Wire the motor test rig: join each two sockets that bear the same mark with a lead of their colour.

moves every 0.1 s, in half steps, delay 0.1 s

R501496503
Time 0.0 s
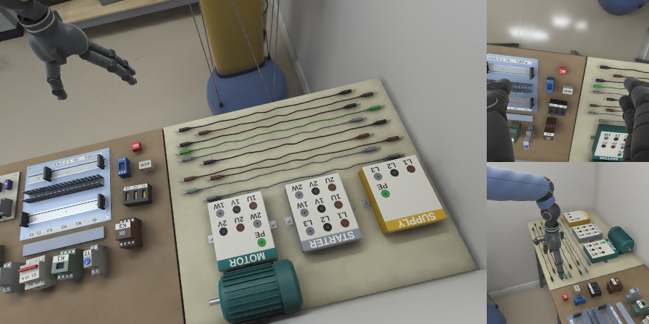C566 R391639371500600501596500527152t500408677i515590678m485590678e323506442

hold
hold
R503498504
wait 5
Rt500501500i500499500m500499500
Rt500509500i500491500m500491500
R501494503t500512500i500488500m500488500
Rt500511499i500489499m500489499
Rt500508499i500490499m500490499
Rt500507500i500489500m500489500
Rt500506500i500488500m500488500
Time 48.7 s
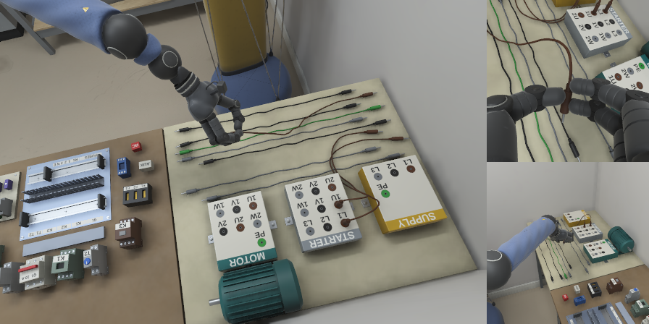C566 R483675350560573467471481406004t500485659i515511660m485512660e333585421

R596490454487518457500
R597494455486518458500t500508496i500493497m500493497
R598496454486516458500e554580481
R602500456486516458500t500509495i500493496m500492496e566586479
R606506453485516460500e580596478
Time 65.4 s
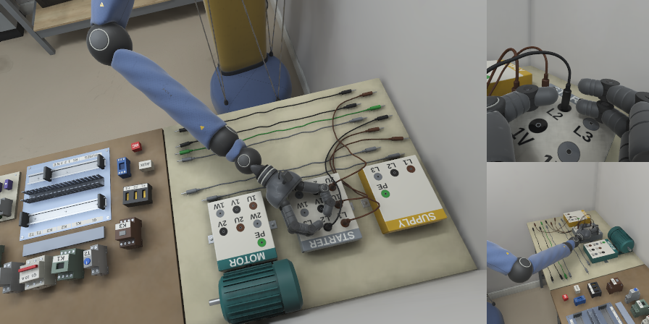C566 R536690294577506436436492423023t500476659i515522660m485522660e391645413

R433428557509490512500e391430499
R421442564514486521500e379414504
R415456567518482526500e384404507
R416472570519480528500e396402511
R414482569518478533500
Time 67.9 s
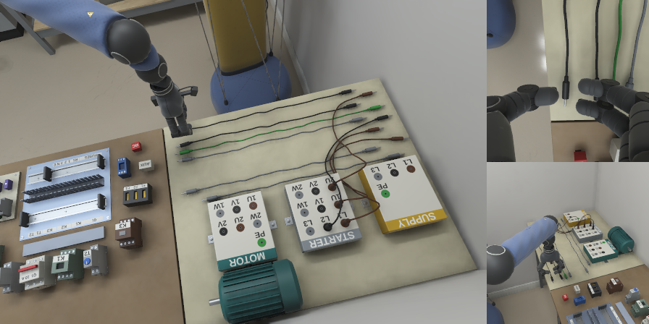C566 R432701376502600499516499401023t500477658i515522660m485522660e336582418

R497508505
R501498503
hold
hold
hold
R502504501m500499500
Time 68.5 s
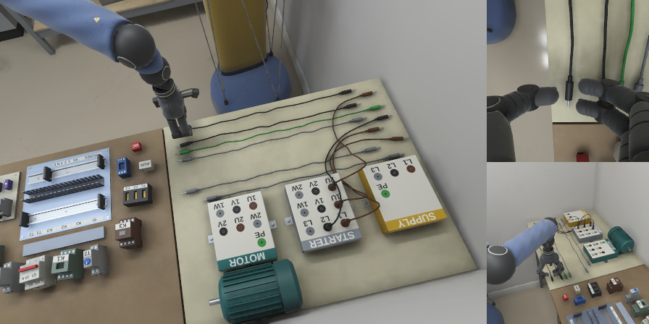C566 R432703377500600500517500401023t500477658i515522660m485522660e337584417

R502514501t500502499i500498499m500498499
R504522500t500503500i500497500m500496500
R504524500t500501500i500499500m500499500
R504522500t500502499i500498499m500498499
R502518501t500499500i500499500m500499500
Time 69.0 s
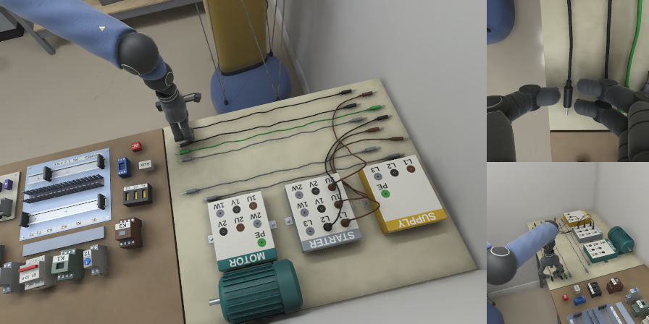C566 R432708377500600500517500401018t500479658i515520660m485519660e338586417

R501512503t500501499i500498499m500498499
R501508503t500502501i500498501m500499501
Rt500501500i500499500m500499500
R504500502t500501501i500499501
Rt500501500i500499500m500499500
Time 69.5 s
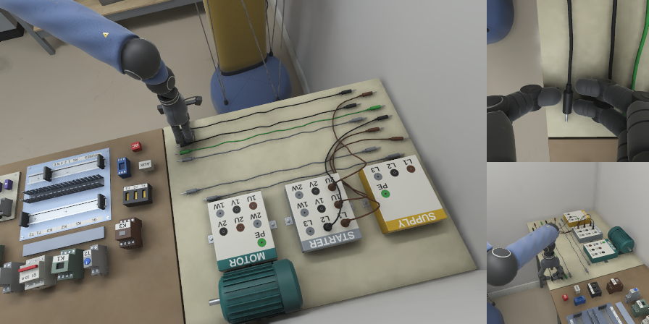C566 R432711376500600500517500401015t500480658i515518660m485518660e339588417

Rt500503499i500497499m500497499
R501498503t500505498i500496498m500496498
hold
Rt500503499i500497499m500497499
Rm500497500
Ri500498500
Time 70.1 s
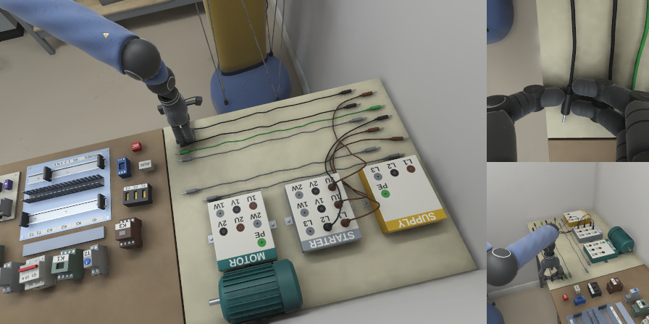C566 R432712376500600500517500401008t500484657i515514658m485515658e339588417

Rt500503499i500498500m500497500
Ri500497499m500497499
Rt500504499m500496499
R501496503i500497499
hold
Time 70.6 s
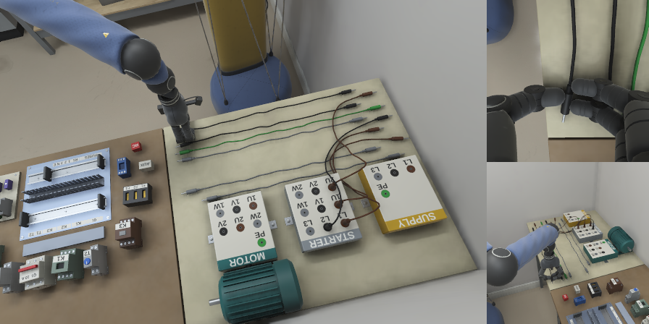C566 R432711376500600500517500401006t500485657i515513659m485514659e339588417

Ri500496499
Rt500504498m500496498
hold
R504484502t500509496i500493497m500492497
R507462499499500497500t500515491i500488493m500487493e495482502
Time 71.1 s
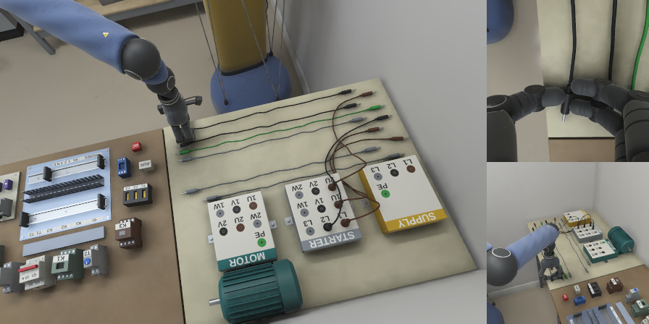C566 R432711377500600500517500401005t500485657i515513659m485513659e339588417

R522438489498504492500t500517489i500486492m500485492
R539422474493510483500t500517489i500485492m500484492
R558418461491516475500i500486493
R572424453490520467500t500517489
R582434447488520464500t500518489i500485492e480496516
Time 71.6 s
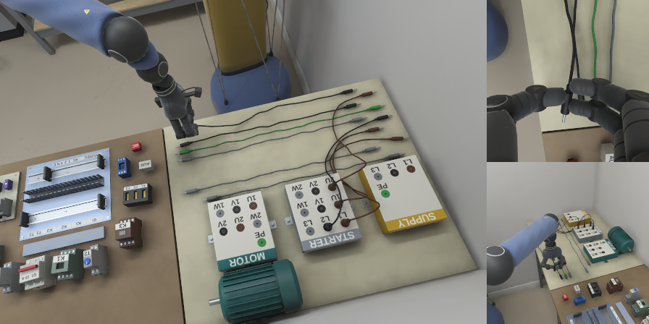C566 R442695370514599494508493401003t500486658i515511659m485512660e335583419

R584444443487520461500e482502515
R586452440488522459500
R587460441488522459500t500519488m500483491
R590464440486522458500
R590472440485520457500
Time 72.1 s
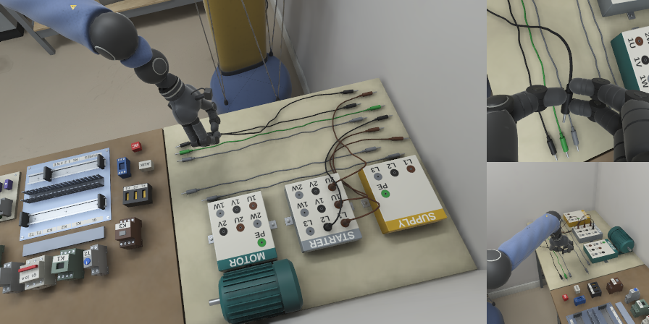C566 R465682354543588479485484402002t500487659i515511660m485512660e333584421

R590476440485520457500e502540505
R590480440485520457500e512546500
R593484439486518456500e521556495
R592490441486518456500e525568496
R594490437485518457500e537574491
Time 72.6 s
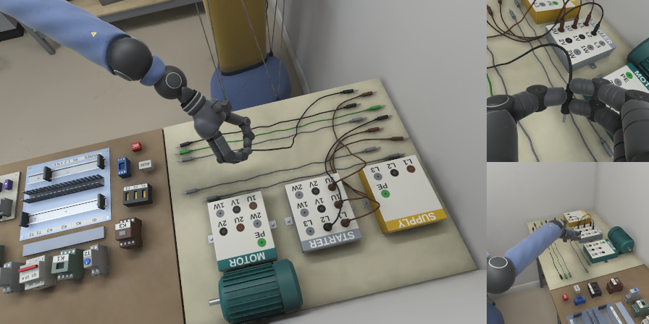C566 R490676336566564461463484409002t500487659i515511660m485512660e337595419

R595494438485518457500e551582487
R595498438483516456500e563588484
R595502438482516458500
R595508438483516461500t500519487i500484491
R598516437483514461500e608608486
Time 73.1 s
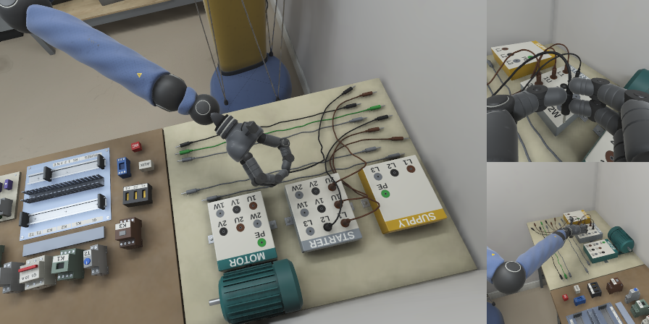C566 R515674319577532445445490417002t500487659i515511660m485512661e351614415

R594528440483512465500e616602488
R584538446486510472500e617594494
R568542460488508480500e605580500
R545542472492506489500e580558503
R526532487496504495500e553538504
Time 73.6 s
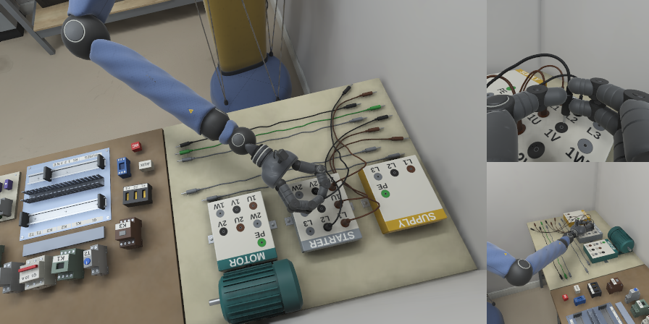C566 R536682304578507438438495422002t500487659i515510660m485512661e378637412

R511518497e527520501
hold
R501498503500502500500
hold
hold
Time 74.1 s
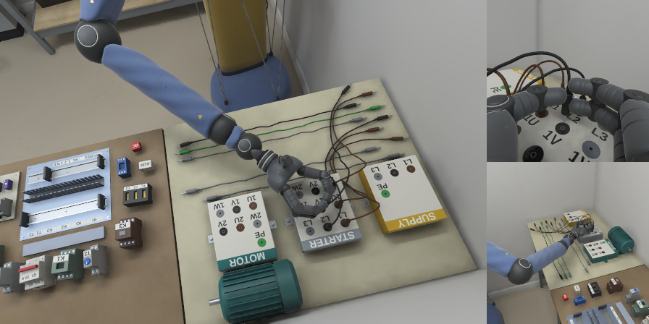C566 R538685302577505436436496423002t500487659i515510660m485512661e385641412

hold
hold
hold
hold
R499500506496500500500
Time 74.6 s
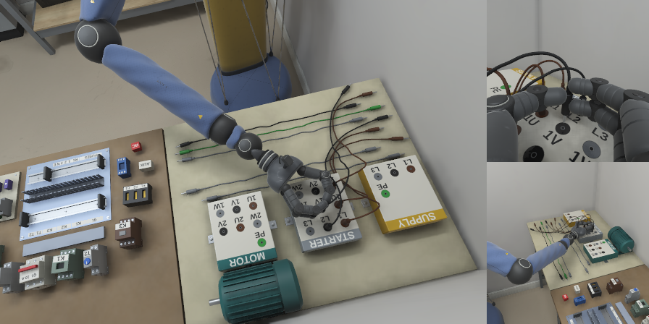C566 R538685302577505436436496423002t500487659i515510660m485512661e385641412

R498506508493500501500
R500510509
R500510504
R502508501
R503504499
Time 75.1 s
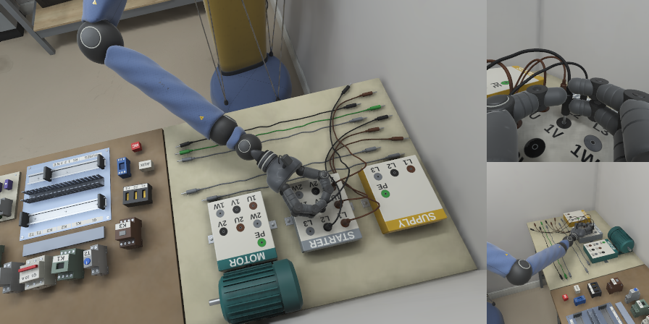C566 R538688303577503436436493423002t500487659i515510660m485512661e385643413

R502504501
R500504504
hold
hold
Ri500485490m500482490
hold
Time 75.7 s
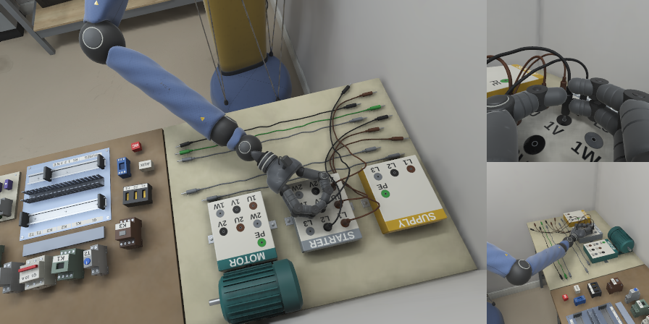C566 R538689303577503436436493423002t500487659i515510660m485512661e386644413

R501500503
R501502503
R500506504
R500510504
R500514504
R501514503
R500516504
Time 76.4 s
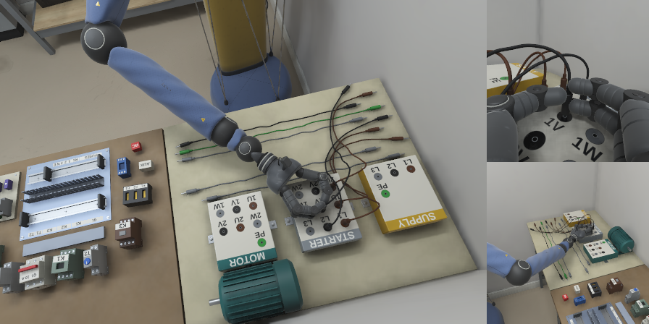C566 R538690303577503436436493423002t500487659i515510660m485512661e386645414

R500518504501500503500e507502499
R500522504e507502499
R498522504
R500522504
R500524504
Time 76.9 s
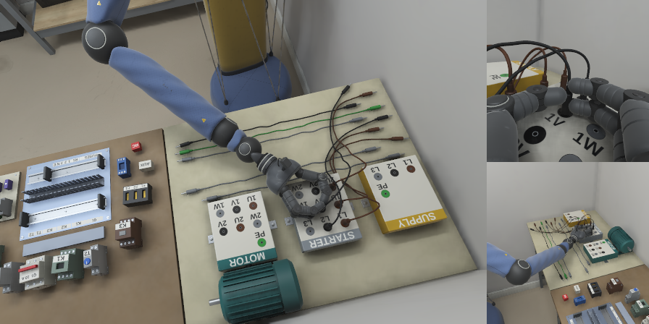C566 R538692303577503436436493423002t500487659i515510660m485512661e387645414

hold
hold
R501510503t500518488i500487492m500484491
R501498503t500507494i500497496m500494495
R501496503t500495498i500508499m500505498
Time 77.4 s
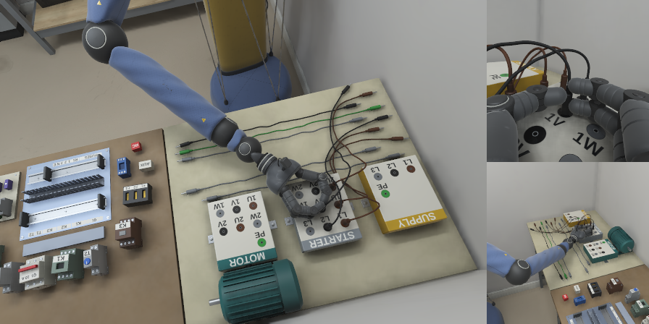C566 R538692303577504436436493423002t500487659i515510660m485512661e387645414

Rt500490500i500512500m500509499
Rt500490500i500513501m500510500
R499490506i500507501m500507501
R486484517t500498500m500503500
R468474528e457480504
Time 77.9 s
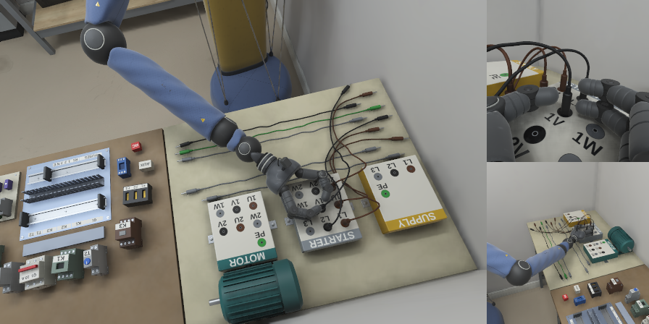C566 R537692304577504436436493423023t500476658i515522660m485522660e386645414

R453450540501498503500m500499500
R444428544504496505500
R427428549508490514500
R418442551514482524500e386396504
R409458550517478532500e388382505
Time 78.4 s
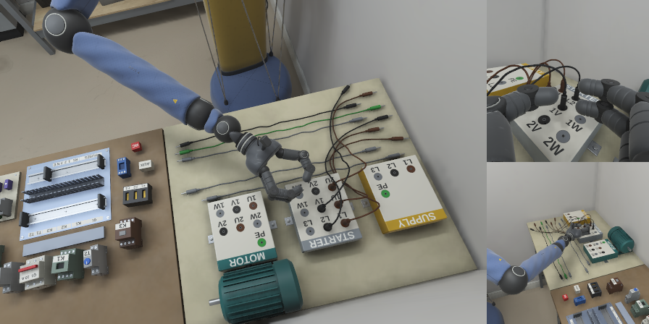C566 R522679315579512439440492421023t500477658i515522660m485521660e366634416

R409472550518476537500e402382508
R410488551517476539500e421396511
R409492550518476542500e434402512
R410500551517476544500e450412509
R411500549515474543500e463418505
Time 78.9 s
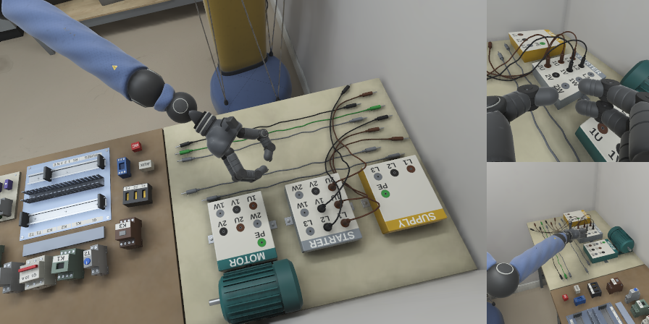C566 R498675328579546459459488409022t500477658i515522660m485521660e342607419

R411506549514474544500
R411508549513474546500
R411512549513474546500
R414514549513474546500
R416520550511474547500e516448479
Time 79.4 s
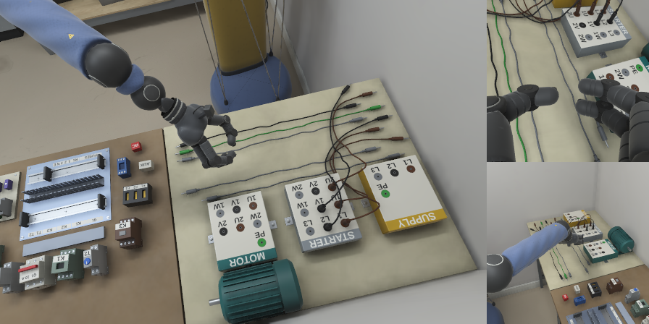C566 R474679341562576480485487402022t500477658i515522660m485521660e334589421

R416522550508474548500
R417526548506474547500
R418534551505474549500
R420542550505474549500
R423546549505474546500
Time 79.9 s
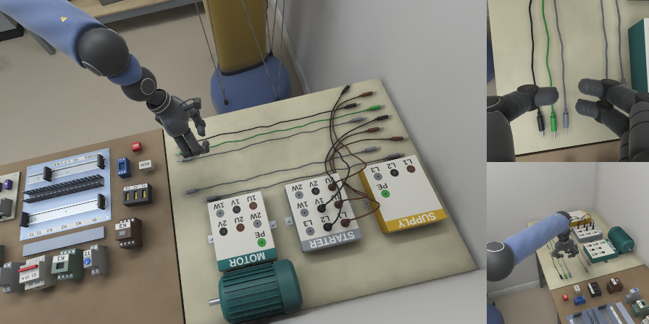C566 R451687354531595495511491401022t500477658i515522660m485521660e336579418

R429552543504478543500e535492474
R439554537502480538500e538500473
R459550525501486528500e533508477
R475544516500492516500e521516486
R491524509e514512492
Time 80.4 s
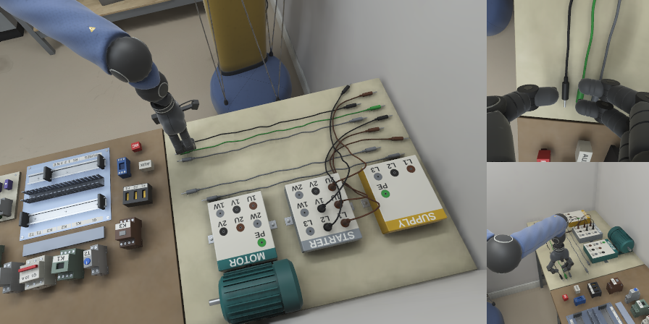C566 R435701363502600500529499404022t500477658i515522660m485521660e343578413

R497506505
R500498504501500503500
hold
R504496502
hold
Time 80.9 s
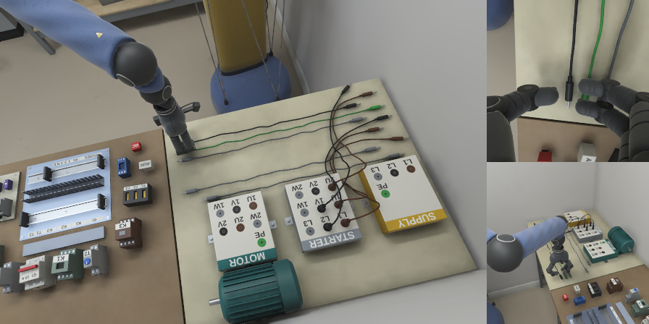C566 R434703363500600500530500405022t500477658i515522660m485521660e345579411

hold
R502508501492500498500
R502518501484500496500t500502499i500498499m500499499
R501524503481500494500t500503500i500497500m500497500
R502520501481500494500t500501500i500499500m500499500
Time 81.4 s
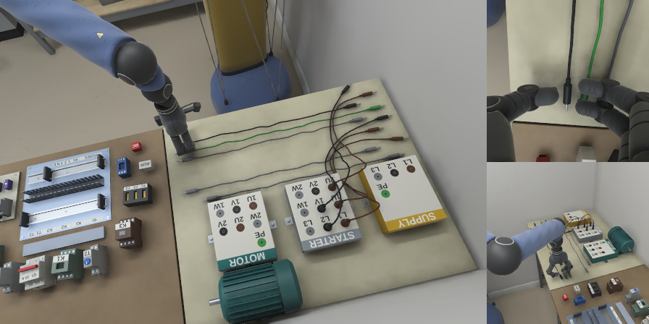C566 R434706363502600493530493405021t500478658i515521660m485521659e343581413

R502516501481500494500t500502499i500498499m500498499
R500512504483500493500t500499500i500499500m500500501
R499506511489500496500t500501500i500498500m500499500
R496502516t500502501i500498501m500498501
R497500519504500500500t500501500i500499500m500499500
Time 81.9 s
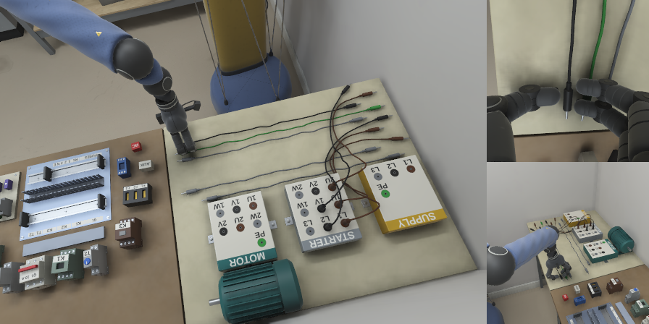C566 R434710363506598480530479407017t500479658i515519660m485519660e336584418

R497500519510500503500t500503499i500498499m500497499
R498500517513500505500m500498499
R498502517516500504500
R498502517519500506500t500502500i500498500m500499500e525494479
R498502517523500508500t500499501i500500501m500501501
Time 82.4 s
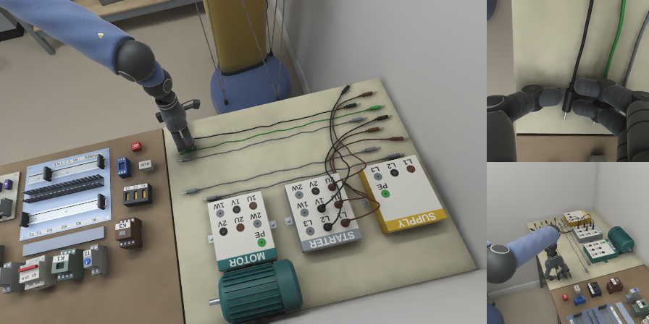C566 R432711368503600491530490405012t500482657i515517659m485517659e338584417

R500500509517500507500t500498502
R500500504i500501501
hold
Rt500498502
Rt500504501i500496501m500496501
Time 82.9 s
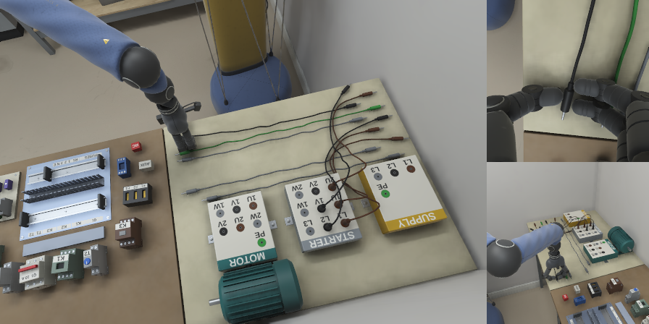C566 R432711369500600500530500405012t500482658i515517660m485517659e343583413

hold
Rt500504500i500495500m500495500
Rt500499500i500499500m500500499
Rt500501499i500498499m500499499
Rt500504497i500497498m500497498
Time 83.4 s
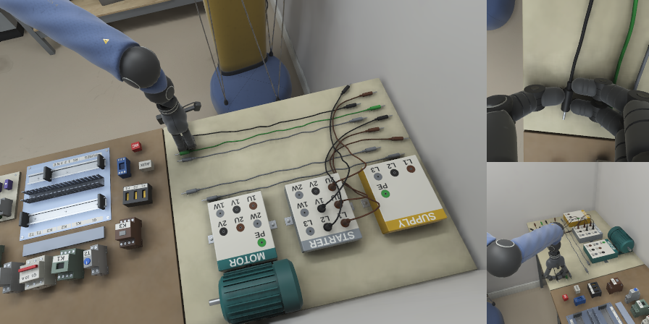C566 R432711369500600500530500405008t500484659i515514660m485514660e343583413

Rt500505497m500496498
hold
Ri500496498
hold
Rm500496499
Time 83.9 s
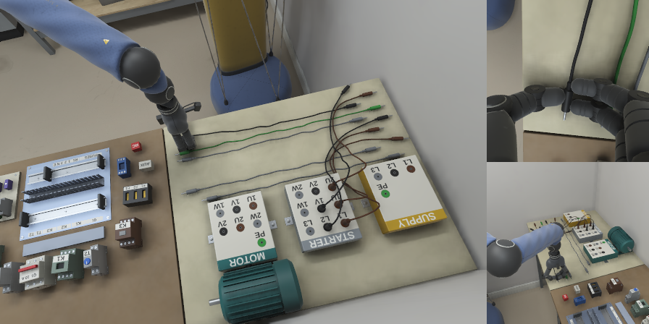C566 R432711369500600500530500405006t500485658i515513659m485514659e343583413

hold
hold
R505476503499500497500t500509496i500493497m500492497
R512452500500502496500t500515492i500488494m500487494
R529428489501508487500t500517489i500486492m500485492
R547418476499514477500t500515491i500487494m500487493e479476514
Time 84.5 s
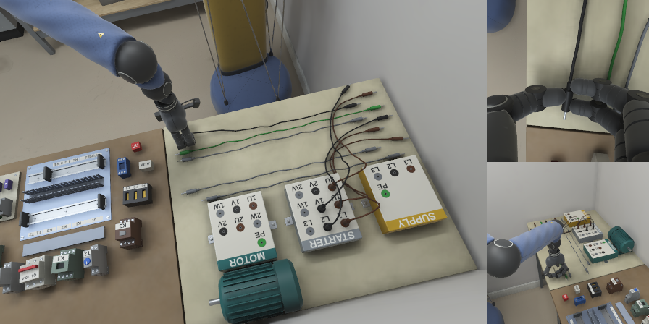C566 R434705369502600500529499404004t500486658i515512659m485513660e341581414

R563420468498518470500t500513493i500489495m500488494
R575428463499522465500t500511494i500491496m500490495
R579438459499524461500t500509495i500493496m500492496
R582446458498524458500t500507496i500494497m500493497
R585456458496524457500t500504498i500496498m500495498
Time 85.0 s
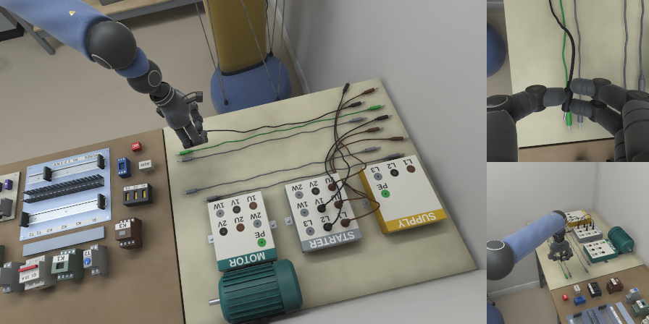C566 R452687359531595496509492401004t500486658i515512660m485513660e336578417

R587462459495524456500t500503499i500498499m500497499
R588468457492526457500e488532514
R589472458492526457500e491538513
R591478459490524456500i500497499e497546510
R589482458490524456500e502558508
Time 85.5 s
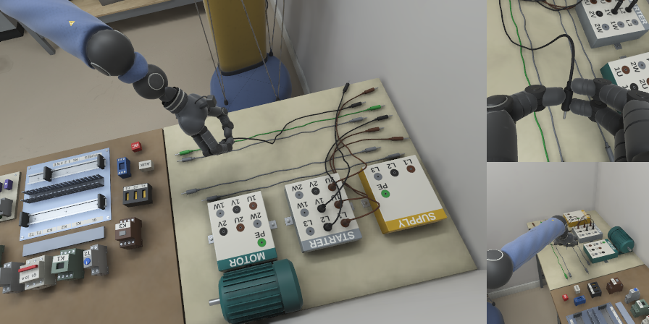C566 R476678347560578482484489402005t500485659i515513660m485513661e334585420

R589486458488524455500e509562505
R589490458487524457500e518568501
R591492459485524457500e530576496
R592494457485524457500e543586492
R594500458485524457500e556596490
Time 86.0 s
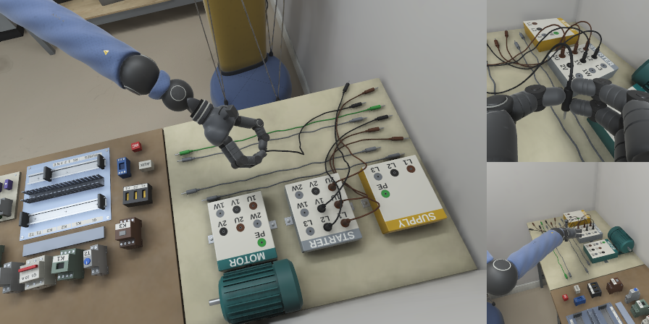C566 R501675334578549461461490409006t500485659i515513660m485513661e339600419

R594504458483524461500e570604488
R596512459482524463500e586612488
R597522457481522464500e602616490
R587534459482520470500e608610495
R577542464486516476500e607602500
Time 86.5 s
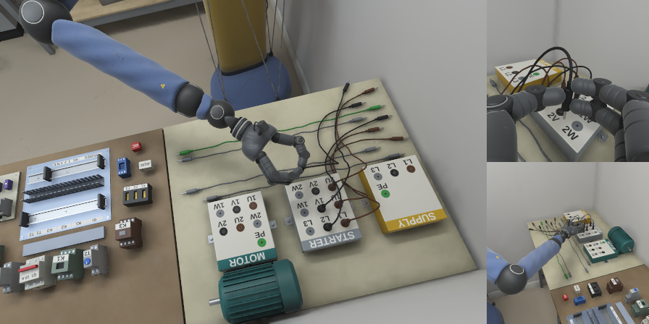C566 R525677321580516442442494418006t500485659i515513660m485513661e358624415

R556544473490512485500e585576503
R536540483493508492500e563552502
R515522493
hold
hold
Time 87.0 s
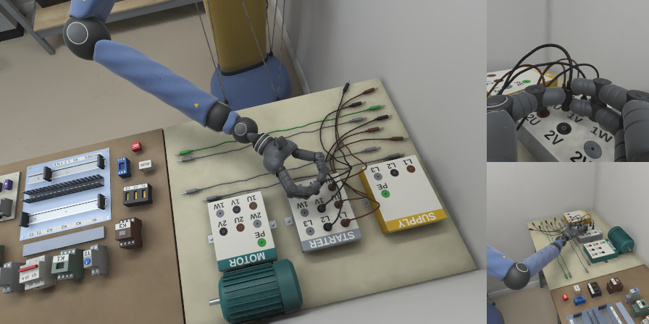C566 R536685315577505436437495423006t500485659i515513660m485513661e377640415

hold
R504498502
hold
hold
R502498501
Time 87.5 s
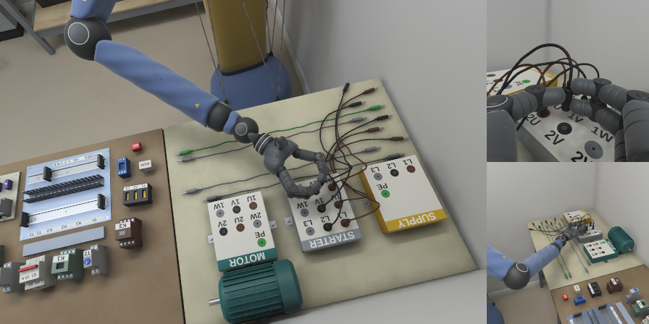C566 R536685315577505436436495423006t500485659i515513660m485513661e377641415

hold
hold
hold
R500506504500500504500
R497514505501500510500
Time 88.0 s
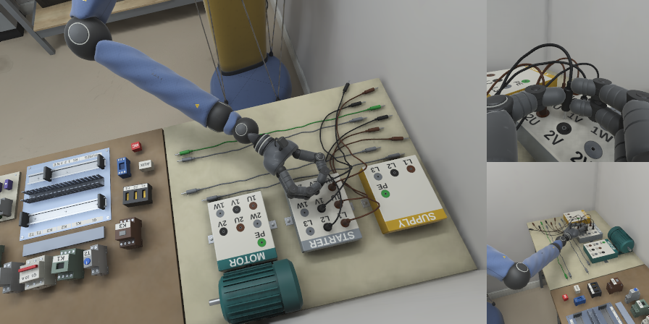C566 R536686315577505436436495423006t500485659i515513660m485513661e377641415

R498516504500500509500
R501512503
R504510502
R504504502
R501504503
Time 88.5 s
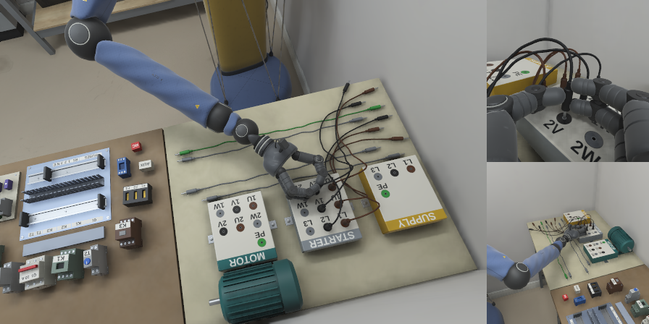C566 R536690315577508436437492423006t500485659i515513660m485513661e377641415

R497504505
hold
hold
hold
R501502503
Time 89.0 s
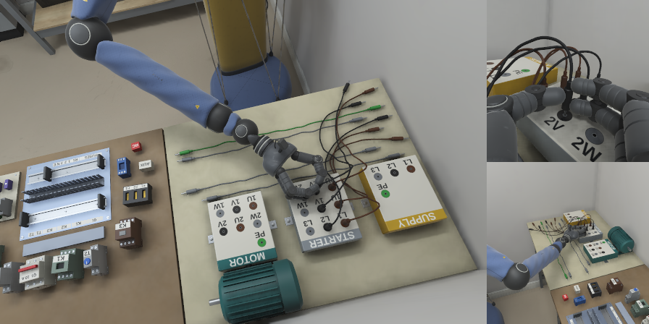C566 R535691316577508436437492423005t500485659i515513660m485513661e377641415

R499506502
R498510504
R499512502
R501516503
R501512503t500505498i500496498m500496498
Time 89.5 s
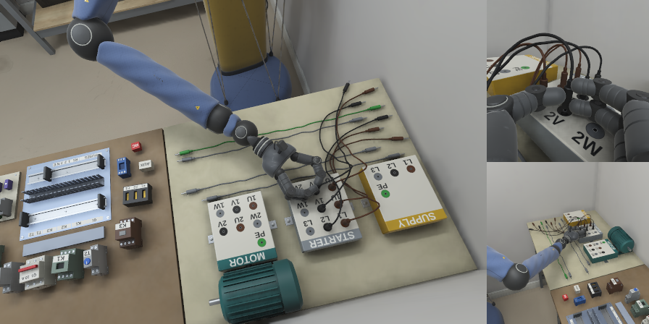C566 R535693316577508436437492423005t500485659i515513660m485513660e378642415

R500516504e507502499
R500518504
R503520504t500506496i500494497m500496498
R502522505
R500520504t500507495m500495497
